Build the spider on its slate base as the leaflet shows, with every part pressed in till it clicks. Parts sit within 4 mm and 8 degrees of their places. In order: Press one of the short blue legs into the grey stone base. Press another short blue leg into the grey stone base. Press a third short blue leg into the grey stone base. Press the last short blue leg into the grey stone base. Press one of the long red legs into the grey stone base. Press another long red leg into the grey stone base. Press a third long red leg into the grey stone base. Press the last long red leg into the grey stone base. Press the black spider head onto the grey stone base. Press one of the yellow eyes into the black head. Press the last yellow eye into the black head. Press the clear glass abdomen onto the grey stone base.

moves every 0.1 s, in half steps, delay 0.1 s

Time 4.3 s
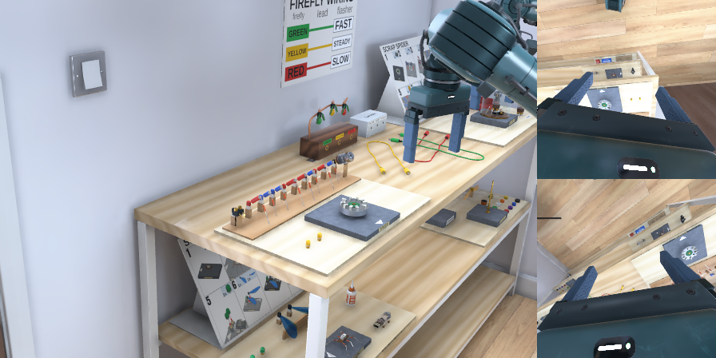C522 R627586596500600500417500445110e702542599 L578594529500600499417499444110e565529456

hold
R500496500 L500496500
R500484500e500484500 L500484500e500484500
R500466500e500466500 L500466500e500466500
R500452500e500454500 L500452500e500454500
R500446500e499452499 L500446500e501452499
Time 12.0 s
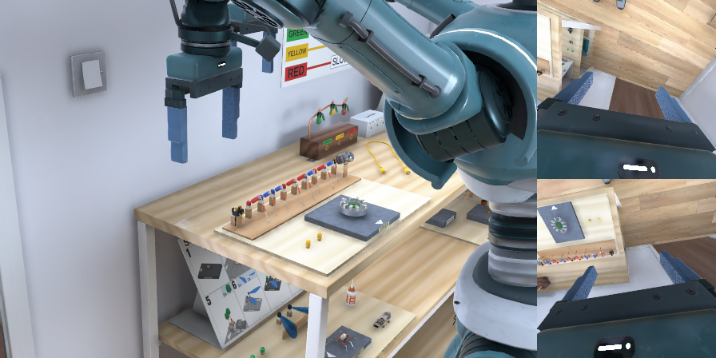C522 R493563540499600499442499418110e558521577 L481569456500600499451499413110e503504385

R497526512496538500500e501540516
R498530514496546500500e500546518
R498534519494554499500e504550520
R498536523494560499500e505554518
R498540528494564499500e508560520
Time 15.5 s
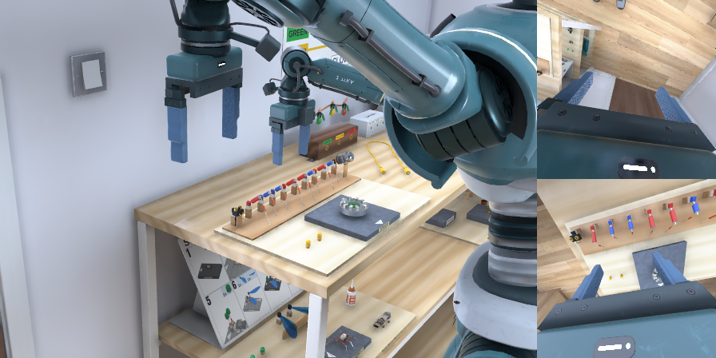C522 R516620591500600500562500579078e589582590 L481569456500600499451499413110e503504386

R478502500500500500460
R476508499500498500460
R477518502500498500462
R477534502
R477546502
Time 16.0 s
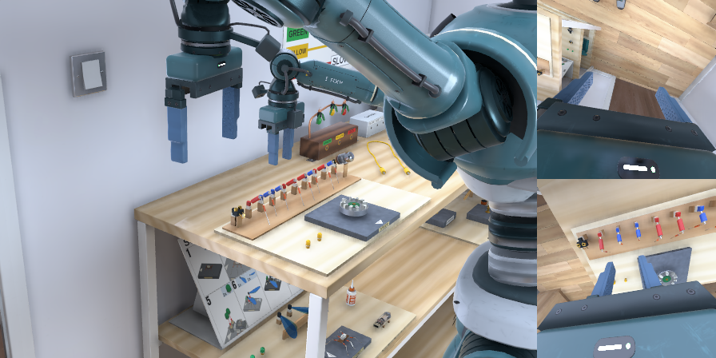C522 R510623592500600500561500579033e584582588 L481569456500600499451499413110e503504386

R478554500
R482554500502498501500
R487544498
R494530499
R497514501
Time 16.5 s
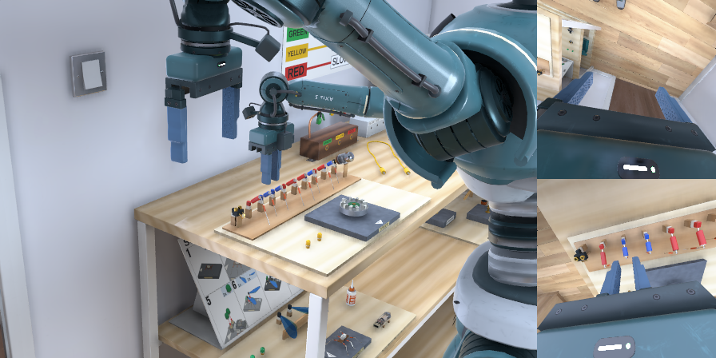C522 R506635592500600500560500580022e580585584 L481569456500600499451499413110e503504385

hold
R500500500
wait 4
R500510500
R500522500
R498532499
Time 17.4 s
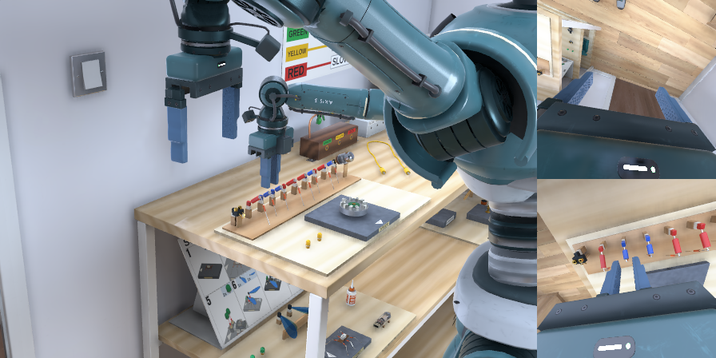C522 R506638592500600500560500580022e580586584 L481569456500600499451499413110e503504385

R498534499
R500530500
R500522500
R500510500
hold
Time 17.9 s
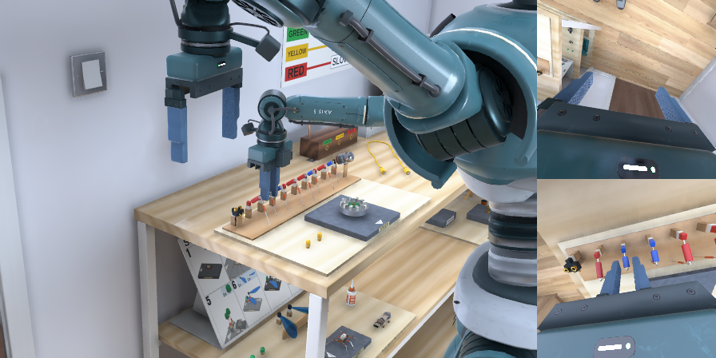C522 R506645592500600500560500580022e580588582 L481569456500600499451499413110e503504385

hold
R500500500500500500478
hold
hold
hold
hold
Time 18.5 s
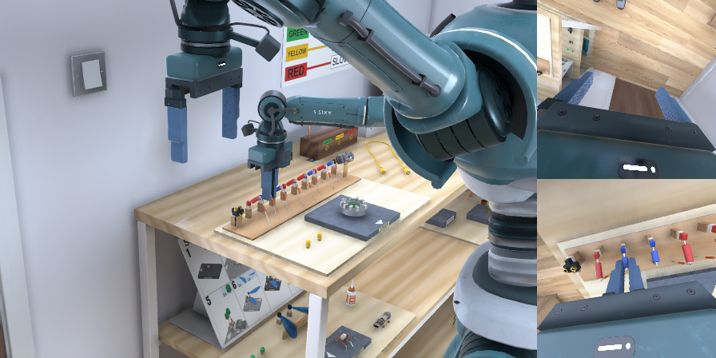C522 R506645592500600500560500580009e580588582 L481569456500600499451499413110e503504386

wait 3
R500492500
R500482500
R500470500
R504464500500504500500
R517466497500516500500
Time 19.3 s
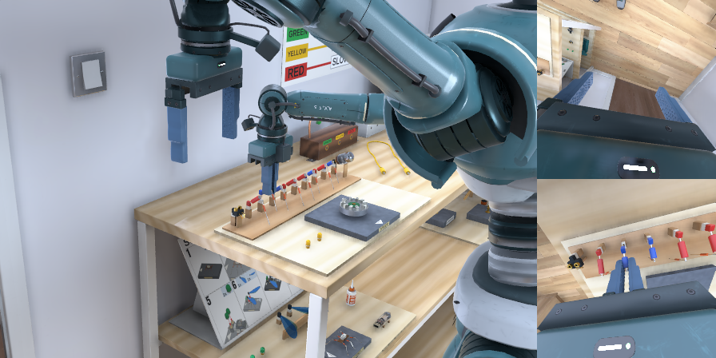C522 R506639592500600500561500579009e581586584 L481569456500600499451499413110e503504385

R536474491498530499500
R559488484498548499500
R577496479500562500500e573528509
R586500477500570500500e582530504
R589500476498572499500
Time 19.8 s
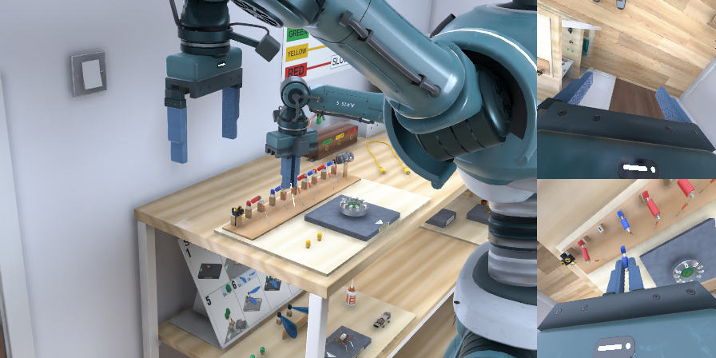C522 R521636587499600501589500545009e596591586 L481569456500600499451499413110e503504385

R589502476498574499500
R587502476499574497500
R587502476499574497500
R583502476498570499500e581490506
R569506482498556499500e567482508
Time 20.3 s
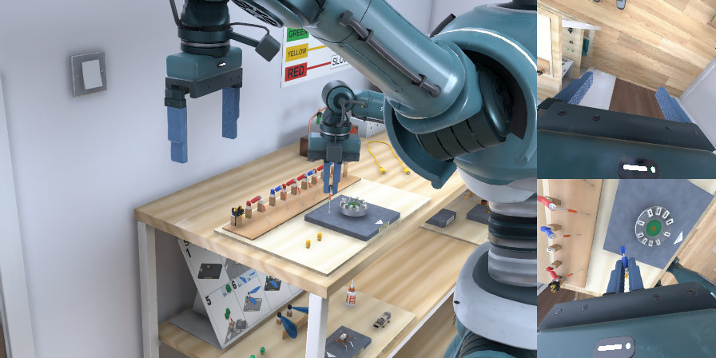C522 R544636581499600500598501481009e618593586 L481569456500600499452499413110e503504385

R548508488498540499500
R526510493498522499500
R509508495500510500500
hold
R500502500
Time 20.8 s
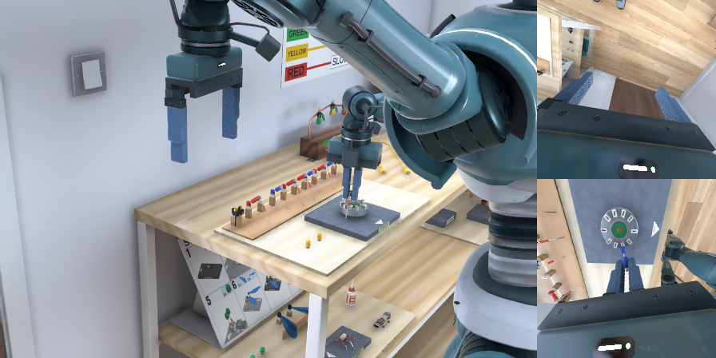C522 R551638579500600500592500462009e625591586 L481569456500600499451499413110e503504385

hold
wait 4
R498504499498500499500
R497508501
R497510501
R497510501499500502500
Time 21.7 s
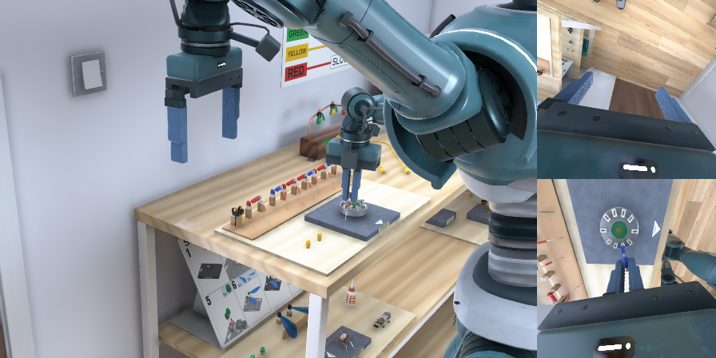C522 R550639579500600499592500462009e625592586 L481569456500600499451499413110e503504385

R498512499
R500512500
hold
R502506501
hold
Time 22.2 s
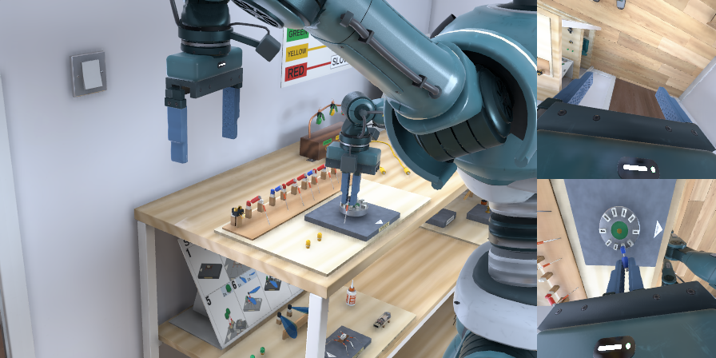C522 R550641579499600499592500462009e625592585 L481569456500600499451499413110e503504385

hold
R500504500
R500510500
R500512500
R500516500
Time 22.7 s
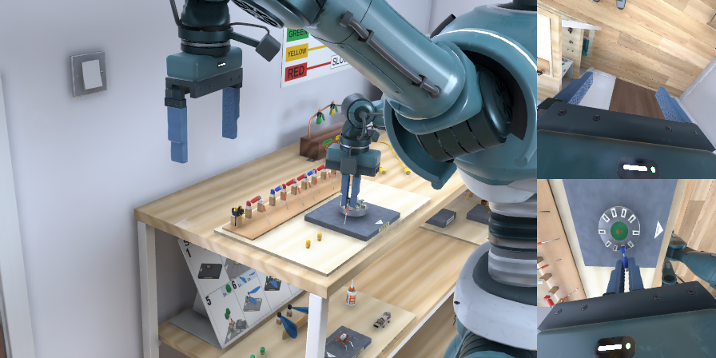C522 R550642579499600499592500462009e625592585 L481569456500600499451499413110e503504385

R500520500
R500522500
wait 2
R500512500
R500504500
R500500500
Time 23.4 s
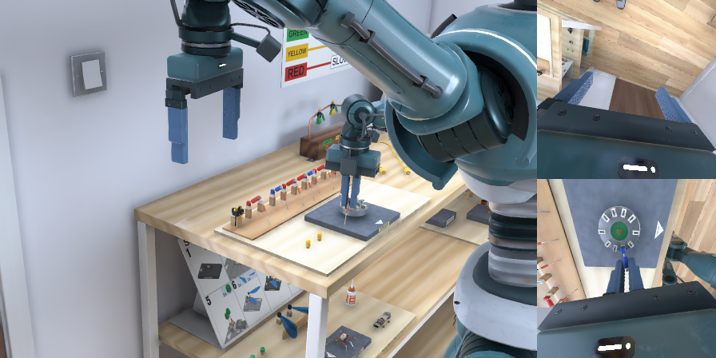C522 R550642579499600499592500462009e625593585 L481569456500600499451499413110e503504385

R500498500
hold
hold
R500498500500500500510
R500498500500500500504
hold
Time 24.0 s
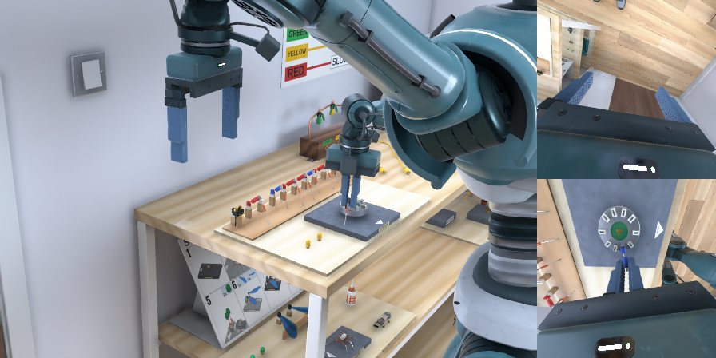C522 R550642579499600499592500462015e626592585 L481569457500600499451499413110e503504385

hold
R500496500
R500488500
R500478500
R500472500
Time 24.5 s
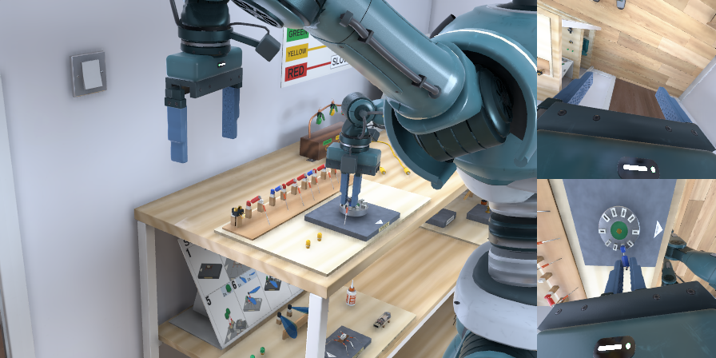C522 R550640579499600499592500462013e625592586 L481569456500600499451499413110e503504385

R497470501501496498509
R491476505500492500500
R479486512500480500500
R460494523500460500500
R442498532500444500500
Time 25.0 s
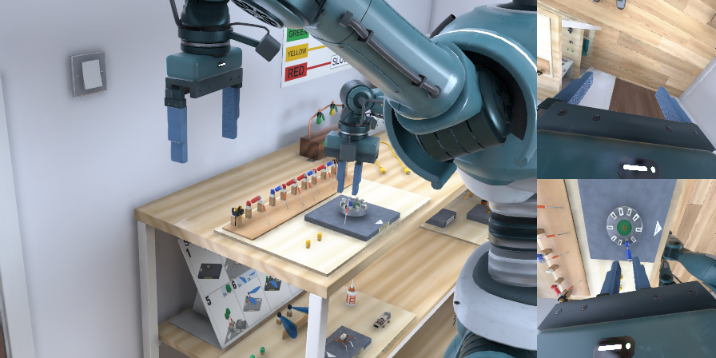C522 R547634581499600499596500472022e620590588 L481569456500600499451499413110e503504385

R433500538500434500500
R427502540502428501500
R426500542502426501500
R426500542502426501500
R426500542502426501500
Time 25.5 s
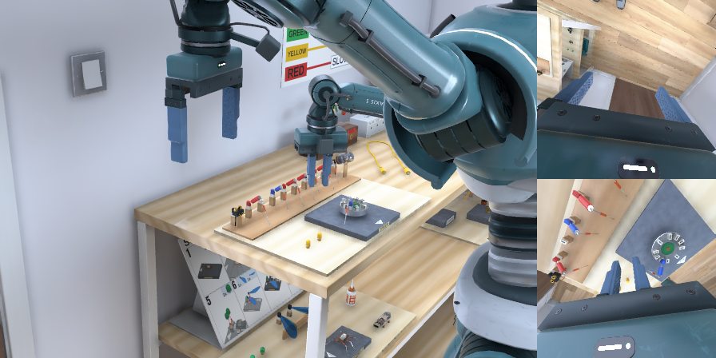C522 R529634591501600499595500533022e602588590 L481569456500600499451499413110e503504385

R429504541501430503500
R433508537501436503500
R449510527502450501500
R470508516502468501500
R487506509501484503500
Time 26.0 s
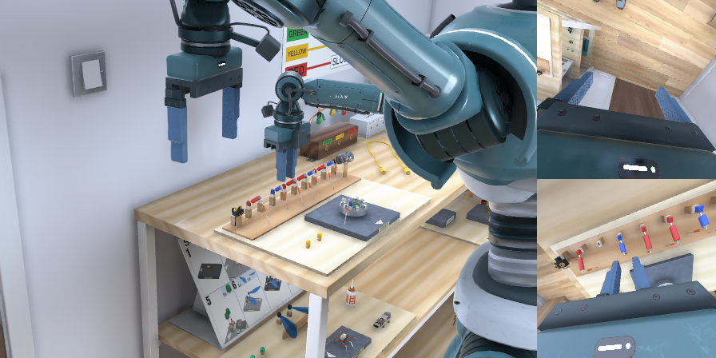C522 R514636600501600500564500577022e587583589 L480569456500600499451499413110e503504385

hold
hold
hold
hold
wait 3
R500510500
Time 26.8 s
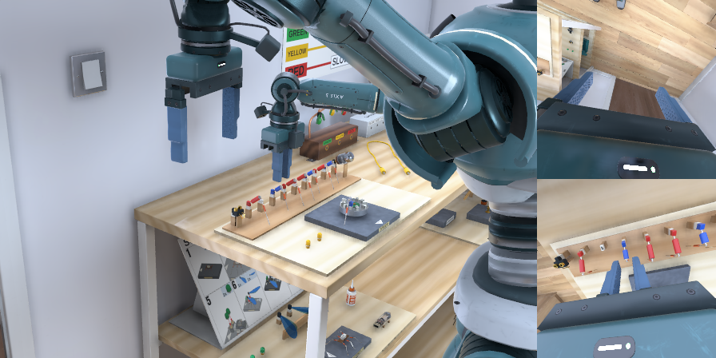C522 R513636601500600500560500580022e587583589 L481569456500600499451499413110e503504385

R500520500
R501530498
R500534500
R500530500
R498520499
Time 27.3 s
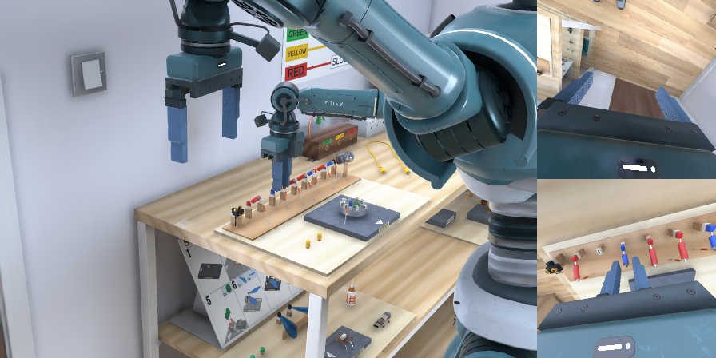C522 R513643601500600500560500580022e587585587 L481569456500600499451499413110e503504385

R500510500
R500504500
hold
R500500500500500500478
hold
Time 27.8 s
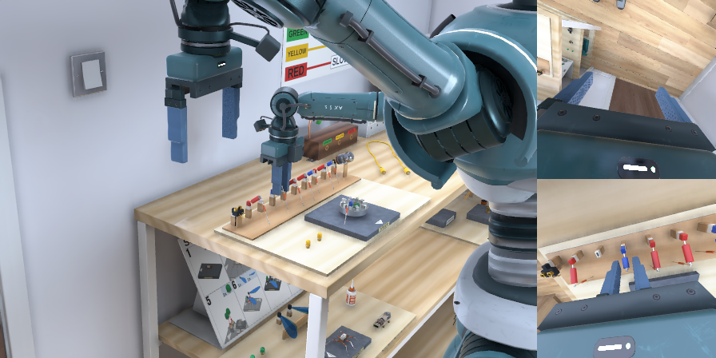C522 R513645601500600500560500580020e586586587 L481569456500600499451499413110e503504385

hold
hold
hold
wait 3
R500490500
R500478500
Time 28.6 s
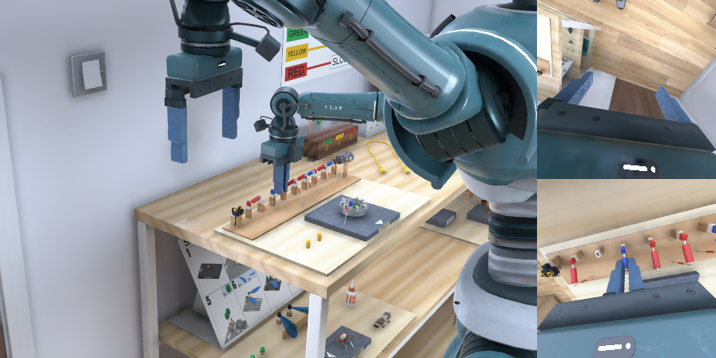C522 R513644601500600500560500580009e586586587 L481569456500600499451499413110e503504385

R503464499500504500500
R506456496500510500500
R515454492500522500500
R524460487501538498500
R536476482499558497500e532512502
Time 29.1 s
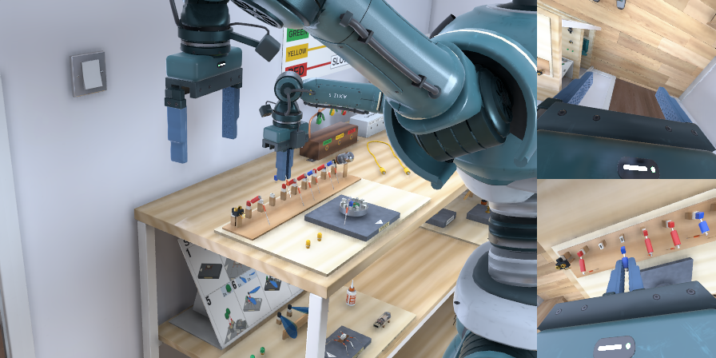C522 R515633599500600501572500569009e590583590 L481569456500600499451499413110e503504385

R544490477498572499500e541522498
R550498475498578499500
R551500473500580500500
R551500473500580500500
R549500473498580499500
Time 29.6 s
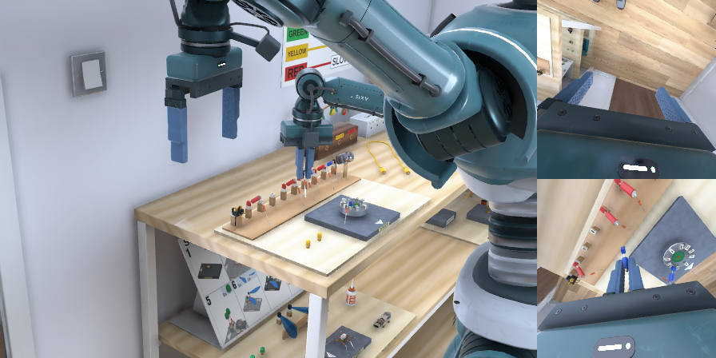C522 R528632593499600501600501507009e602589589 L481569456500600499451499413110e503504385

R549500473498580499500
R551502473499580497500e546502502
R551506473499580497500
R548510474498578499500
R540518477500566500500
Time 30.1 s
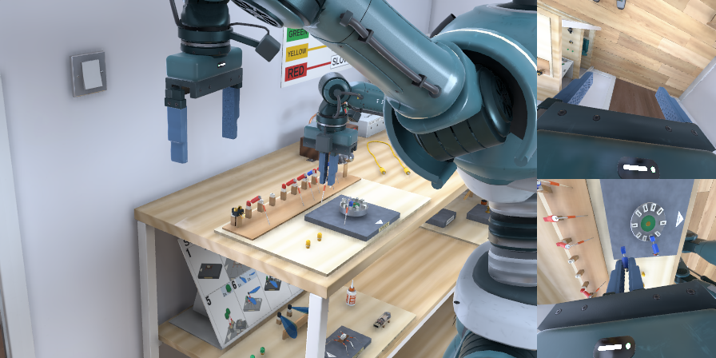C522 R540633585500600500580500440009e615591587 L481569456500600499451499413110e503504385

R530524484500552500500
R519524489498532499500
R509518495498516499500
R503510499
hold
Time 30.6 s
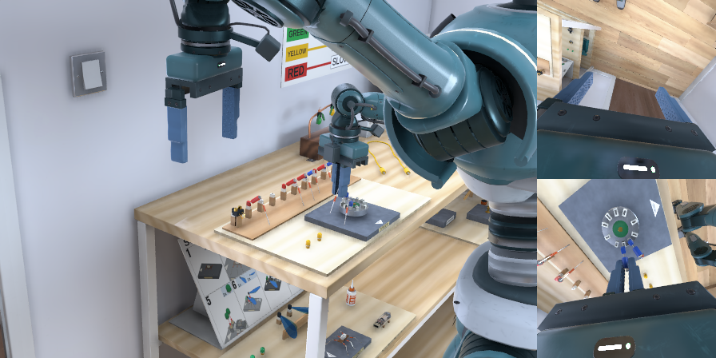C522 R545638583500600500561500421009e619594585 L481569456500600499451499413110e503504385

hold
R501500498
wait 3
R500504500
R500508500501500503500
R501510498
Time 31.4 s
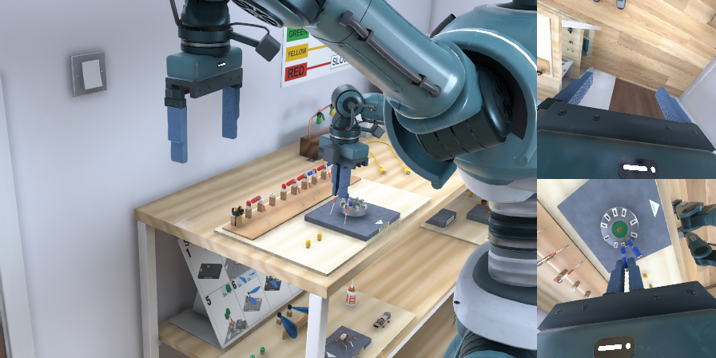C522 R545639583500600500561500421009e620594585 L481569456500600499451499413110e503504385

R500508500499500502500
R500510500
R500512500
hold
hold
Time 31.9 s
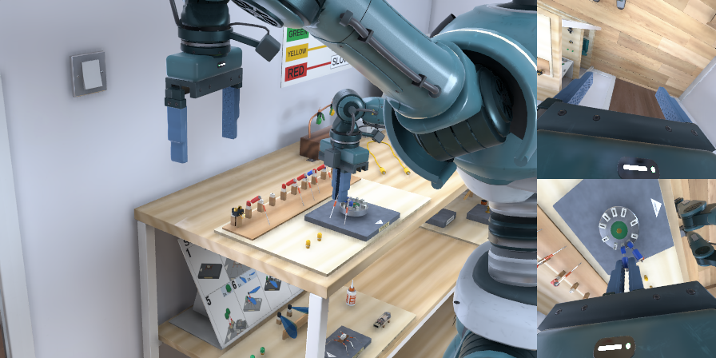C522 R545641583499600500561500421009e621594584 L481569456500600499451499413110e503504385

hold
hold
R499506497
R499510497
R499512497
R499514497
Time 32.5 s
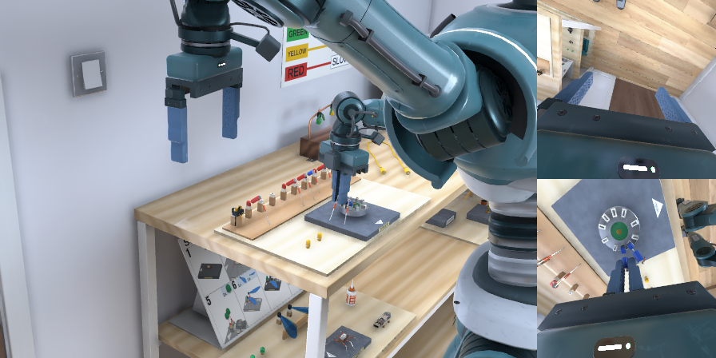C522 R545642583499600500561501421009e621595584 L481569456500600499451499413110e503504386

R499518497
R501522498
hold
R501518498
R499512497
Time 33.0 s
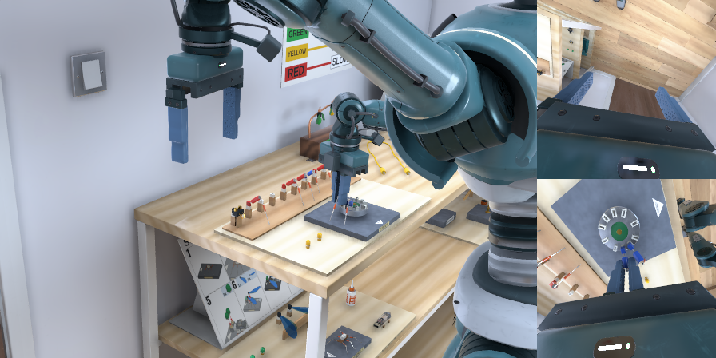C522 R545642583499600500561501421009e621595584 L481569456500600499451499413110e503504385

R499504497
R499500497
R499498497
hold
hold
R500500500500500500500
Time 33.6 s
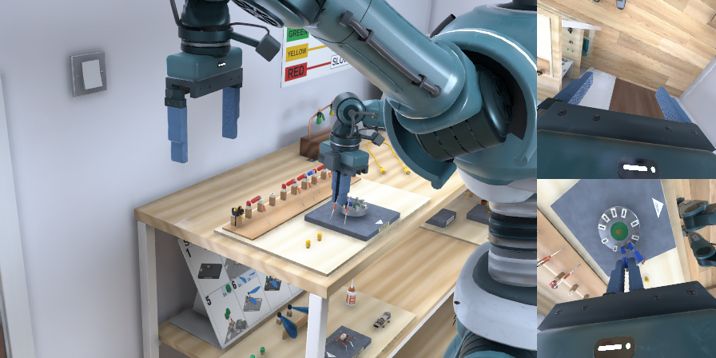C522 R545642583498600500561501421009e621595584 L481569457500600499451499413110e503504385

hold
hold
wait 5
R500500500500500500510
R500500500500500500504
R500498500
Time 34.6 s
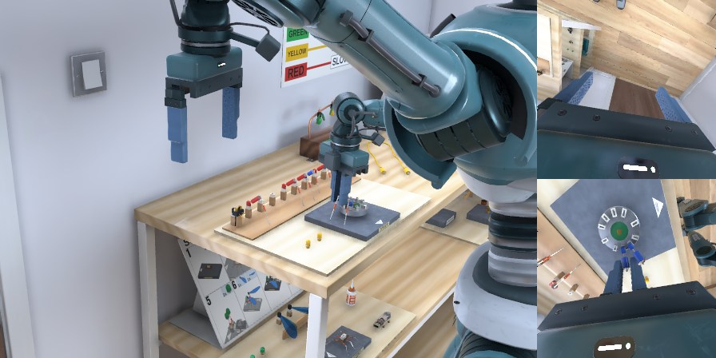C522 R545642583498600499561501421017e621595584 L480569457500600499451499413110e503504385

R501490498
R501480498
R500472500
R499468502501498498509
R497472510501490498500
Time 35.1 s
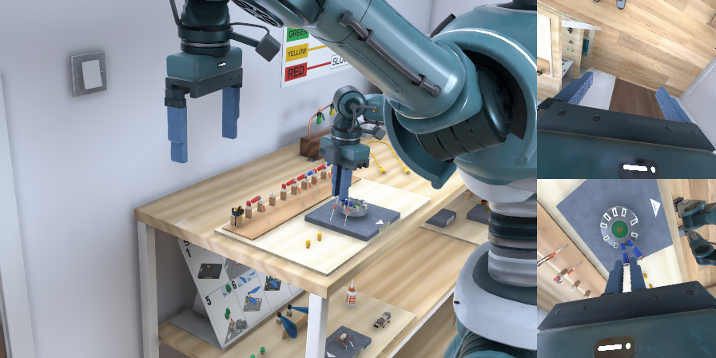C522 R545637583499600500562501421013e620593585 L481569456500600499451499413110e503504385

R495482520500478500500
R491492533500462500500
R489498546500448500500
R484500557500436500500
R483500563500428500500
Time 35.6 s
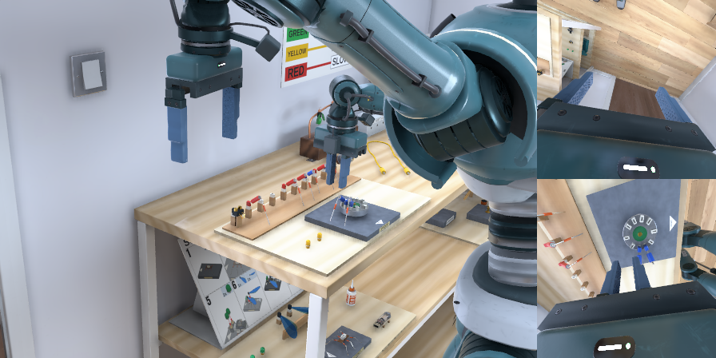C522 R543634592499600499586500449022e618588589 L481569456500600499451499413110e503504385

R482500565500424500500
R482500565502424501500
R482500565502424501500
R481500566502422501500
R481500566502422501500
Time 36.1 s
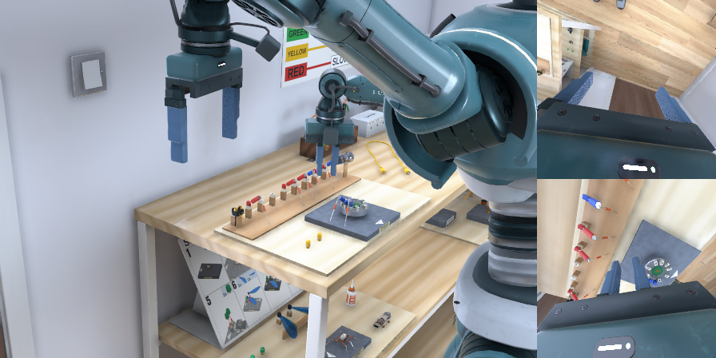C522 R538634610500600499599500516022e612583593 L481569456500600499451499413110e503504385

R482500565502424501500
R483500563502426501500
R484502561502430501500
R486506551502442501500
R489508537502456501500
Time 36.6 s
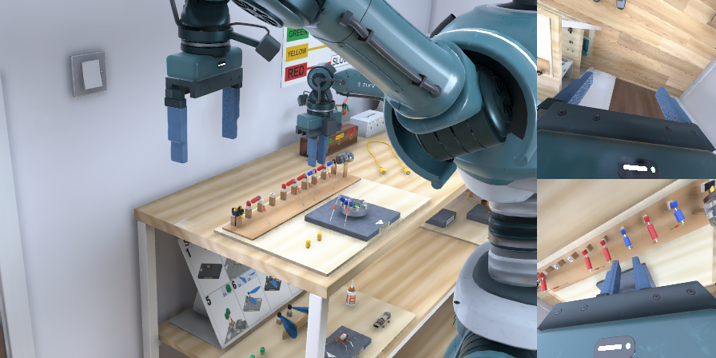C522 R534635625500600500571500571022e603578595 L481569456500600499451499413110e503504385

R494508522502472501500
R497506510500486500500
R498504504
hold
hold
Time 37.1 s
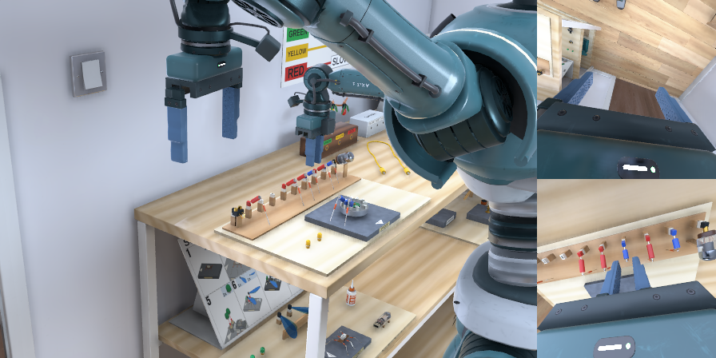C522 R534636629500600500561500579022e601578595 L481569456500600499451499413110e503504385

hold
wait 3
R500510500
R500520500
R500530500500498500500
R500532500
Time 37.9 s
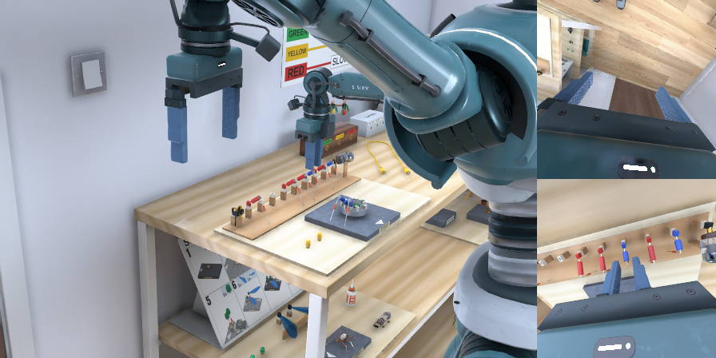C522 R534640629500600500561500580022e600579594 L481569456500600499451499413110e503504385

R500528500
R500522500
hold
hold
R500500500
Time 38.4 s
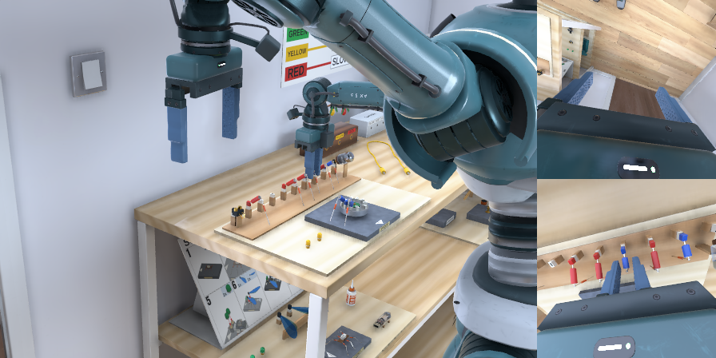C522 R534644629500600500560500580022e599581593 L481569456500600499451499413110e503504385

R500500500500500500478
hold
hold
hold
hold
hold
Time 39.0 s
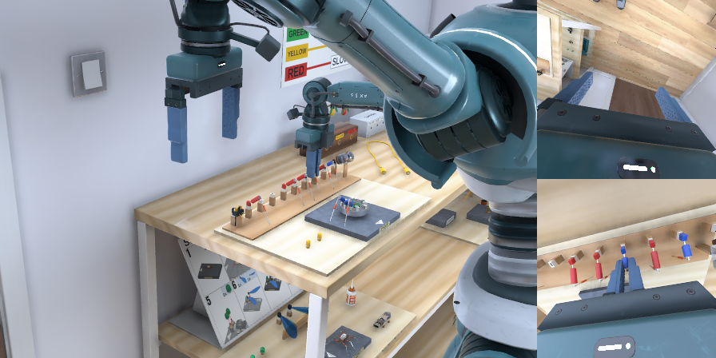C522 R533644629500600500560500580009e599581593 L481569456500600499451499413110e503504385

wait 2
R500490500
R500478500
R503464499500498500500
R505456494500492500500
R512454488500476500500
R520460481500460500500
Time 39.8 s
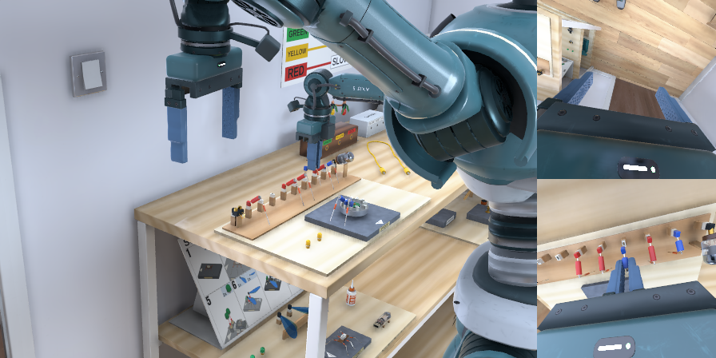C522 R534637628500600500557500582009e603577595 L481569456500600499451499413110e503504385

R529474472500442500500
R536488462498430499500e548494506
R540498459498422499500
R540500459498422499500
R540500459500420500500
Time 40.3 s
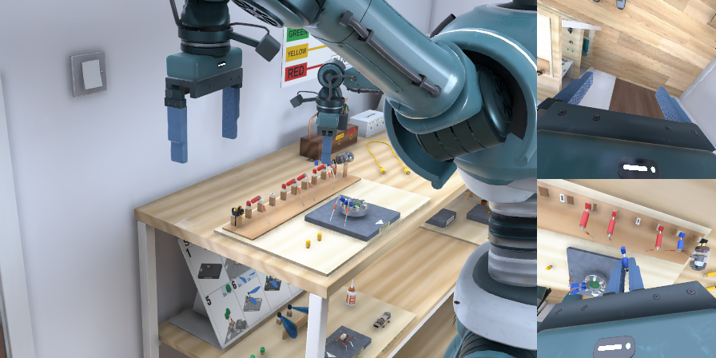C522 R543632619500600500502500600009e616574597 L481569456500600499451499413110e503504385

R540500459500420500500
R540500459498420499500
R540502459498422499500
R539506461498422499500
R538510463500424500500
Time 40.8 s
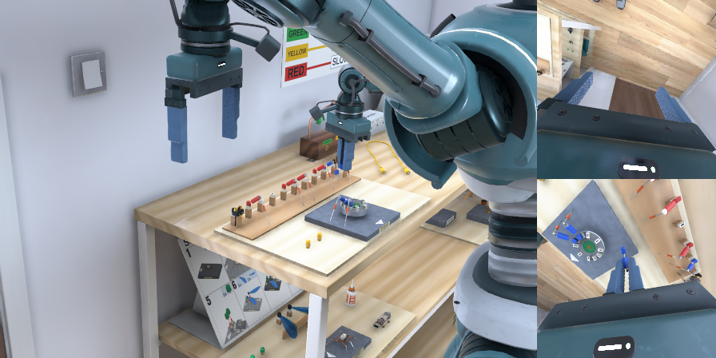C522 R553632608500600500435500576009e627568598 L481569456500600499451499413110e503504385

R534518467500436500500
R526524475497450501500
R515524483497468501500
R507518490500484500500
R502508496
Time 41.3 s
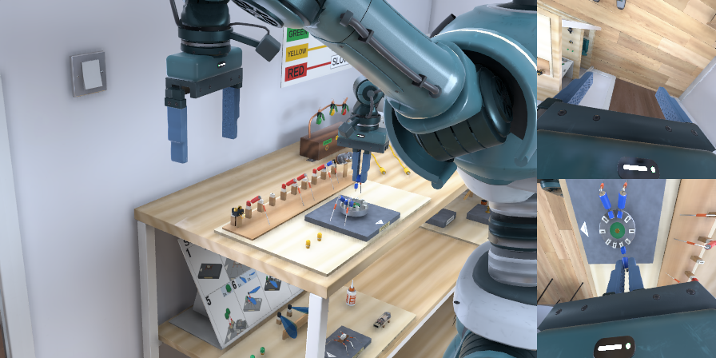C522 R559637601500600500408500539009e632565597 L481569456500600499451499413110e503504385

R500504500500498500500
hold
hold
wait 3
R501502503503500499500
R501506503
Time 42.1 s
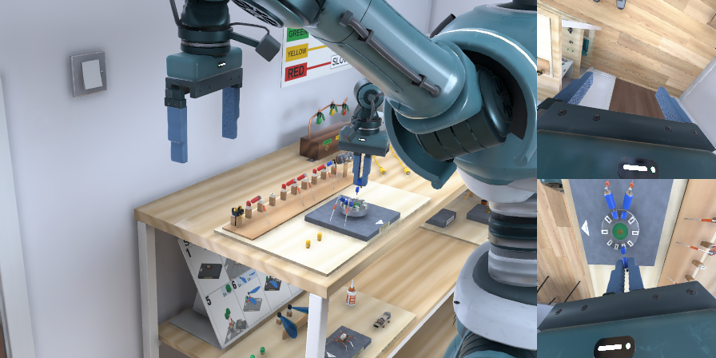C522 R559638601500600500407500538009e632566597 L481569456500600499451499413110e503504385

R502508501503500499500
R502510501
R500512500
R500512500
R500508500
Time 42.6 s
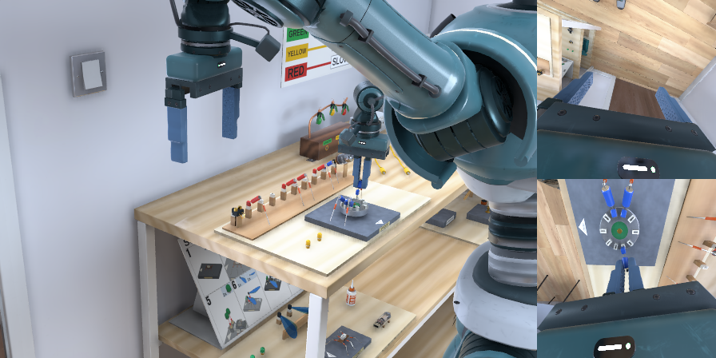C522 R560640602501600502407500538009e632567597 L481569456500600499451499413110e503504385

hold
hold
hold
R500504500
R500508500
R500512500
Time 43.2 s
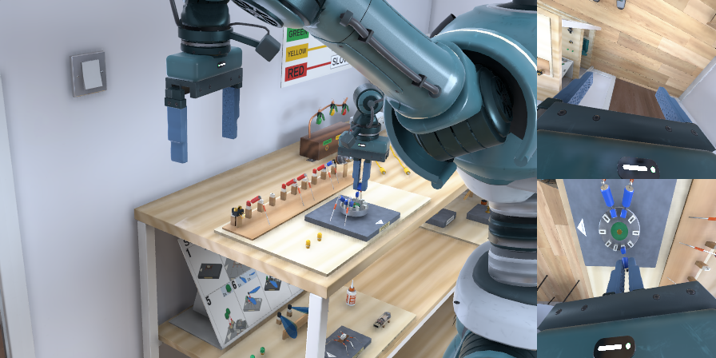C522 R560642602501600502407500538009e632567597 L481569456500600499451499413110e503504385

R500514500
R500518500
R500522500
hold
hold
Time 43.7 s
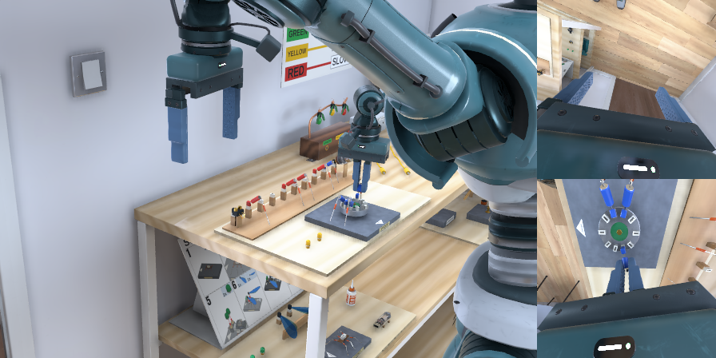C522 R560642602500600501407500538009e632568597 L481569456500600499451499413110e503504386

R500512500
R500504500
R500500500
R500498500
hold
hold
